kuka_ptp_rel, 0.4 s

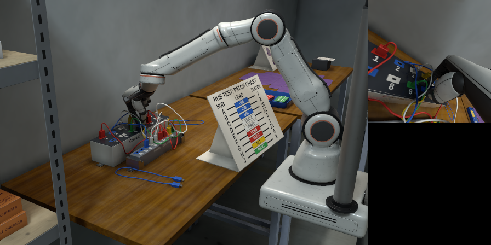R joints -18 26 94 -73 51 57, 744 71 990, 5 -31 -95, 94 -32 15, 0, tips 16 53 176, 25 77 178, 9 64 89, -14 61 80, -31 60 73. Torso joints 506. Base. Camera -199 1270 1560, 49 -80 -36, -85 -52 1

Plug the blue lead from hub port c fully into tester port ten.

PTP_REL {A1 -0.03, A2 -0.02, A3 -0.02, A4 0.03, A5 0.05, A6 -0.05}
GRIP(13.8)
SET_thumb({thumb_x 0.3, thumb_y -24.1, thumb_z 3.5})
SET_index({index_x -5.1, index_y 26.7, index_z 3.7})
SET_middle({middle_x 0.0, middle_y -2.0, middle_z 14.2})
SET_ring({ring_x 0.2, ring_y -2.7, ring_z 11.3})
SET_little({little_x 0.1, little_y -2.7, little_z 6.0})
